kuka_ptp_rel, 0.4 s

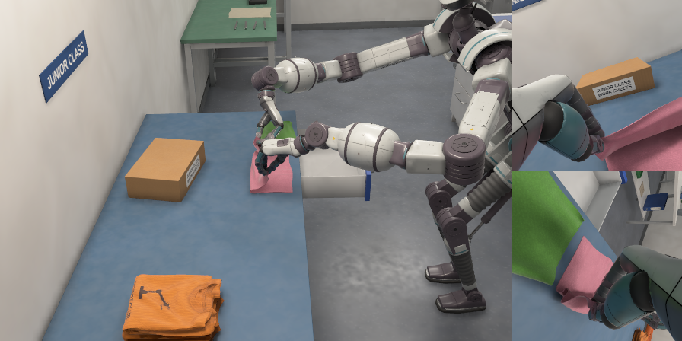R joints 96 16 -58 65 94 -75 -136, 897 97 878, 56 52 -65, -82 46 -33, 0, tips 20 50 154, 25 65 155, 6 60 154. L joints 89 63 -66 98 44 -36 55, 872 340 899, 34 -25 -91, -94 -4 -34, 0, tips 18 -47 154, 26 -62 154, 5 -60 154. Torso joints 394. Base. Camera 835 2038 1892, 4 -86 -51, -100 -2 -4

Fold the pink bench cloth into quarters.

R: PTP_REL {A1 -0.39, A2 1.05, A3 0.07, A4 2.56, A5 -0.66, A6 0.67, A7 0.76}
L: PTP_REL {A1 -1.09, A2 0.61, A3 0.82, A4 1.42, A5 -2.82, A6 0.35, A7 1.86}
